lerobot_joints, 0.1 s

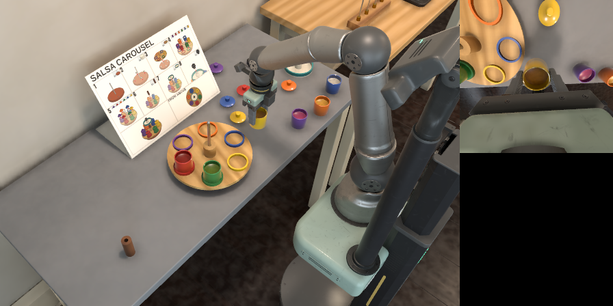R joints -29 10 -31 123 7 48 -9, 432 1 133, 1 0 -100, 4 -100 0, 53. Torso joints 468. Base. Camera -180 816 1203, 42 -47 -78, -74 -67 0
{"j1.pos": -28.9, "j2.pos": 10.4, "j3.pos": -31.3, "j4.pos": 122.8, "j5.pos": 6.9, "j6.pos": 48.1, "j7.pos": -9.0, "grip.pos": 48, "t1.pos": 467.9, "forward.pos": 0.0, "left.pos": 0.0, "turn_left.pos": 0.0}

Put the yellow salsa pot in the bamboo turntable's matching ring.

{"j1.pos": -33.5, "j2.pos": 8.2, "j3.pos": -27.5, "j4.pos": 123.9, "j5.pos": 5.1, "j6.pos": 48.7, "j7.pos": -6.4, "grip.pos": 37, "t1.pos": 467.9, "forward.pos": 0.0, "left.pos": -0.1, "turn_left.pos": 0.0}
